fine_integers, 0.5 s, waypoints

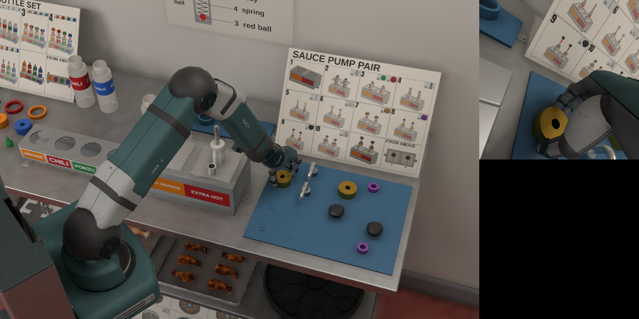R 649 115 20, 0 0 -100, 99 17 0, 45, tips 15 13 125, 21 74 126, 4 73 126. Base. Camera -166 -826 1350, 41 57 -71, 80 -61 -3
64870,11489,2016,20256,23984,26,4502,1507,1348,12475,2143,7384,12585,436,7315,12574,0,0,0

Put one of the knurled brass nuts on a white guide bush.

64873,11498,3081,20252,24006,44,2746,1629,3103,12204,2101,6464,12384,431,6612,12370,-5,4,4
